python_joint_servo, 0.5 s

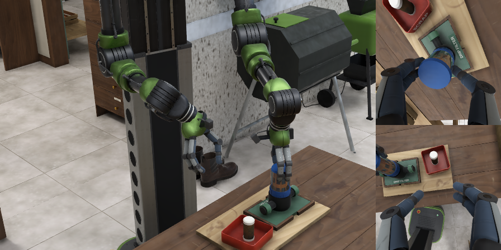R joints -1 -6 102 45 -83 66, 506 -119 1006, 44 12 -89, 25 -97 0, 58, tips 0 -38 146, 12 36 147, -12 37 147. L joints -15 22 62 -2 -109 -5, 561 90 941, 23 -9 -97, -91 33 -25, 49, tips 0 33 144, 12 -33 146, -12 -35 146. Torso joints 845. Base. Camera 1780 -792 1844, -81 39 -44, 45 89 -4
right.servo_j([-0.025, -0.103, 1.772, 0.792, -1.444, 1.157])
right.gripper.move(0.058)
right.move_thumb(0.000, -0.038, 0.146)
right.move_index(0.012, 0.036, 0.147)
right.move_middle(-0.012, 0.037, 0.147)
left.servo_j([-0.265, 0.377, 1.080, -0.030, -1.901, -0.083])
left.gripper.move(0.049)
left.move_thumb(0.000, 0.033, 0.144)
left.move_index(0.012, -0.033, 0.146)
left.move_middle(-0.012, -0.035, 0.146)
torso.move(0.845)
base.move(0.000, 0.000, 0.000)

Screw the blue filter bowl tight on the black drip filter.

right.move_index(0.012, 0.037, 0.147)
left.servo_j([-0.283, 0.357, 1.108, -0.435, -1.606, -1.266])
left.gripper.move(0.035)
left.move_thumb(0.000, 0.000, 0.132)
left.move_index(0.012, -0.006, 0.138)
left.move_middle(-0.012, -0.005, 0.138)
